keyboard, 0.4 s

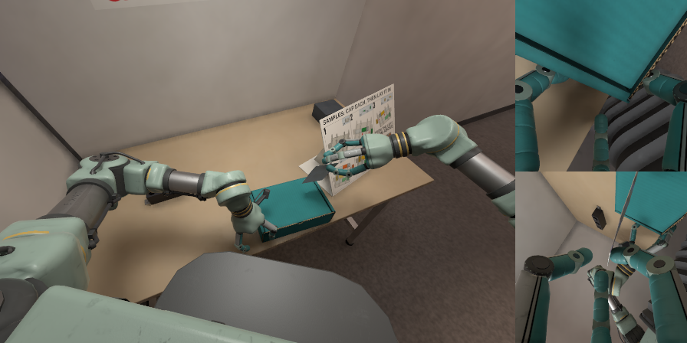R 199 420 392, -84 51 17, -13 12 -99, 24, tips 0 -20 146, 18 10 146, -17 10 146. L -4 620 260, 25 97 -7, 95 -26 -17, 77, tips 0 47 147, 40 -23 147, -40 -23 146. Base. Camera 666, 0 77 64, 100 0 0

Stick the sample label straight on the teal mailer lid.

R> x1 index -1 1 0 L> a12 r1 w28 e4 x1 thumb 0 -1 -1
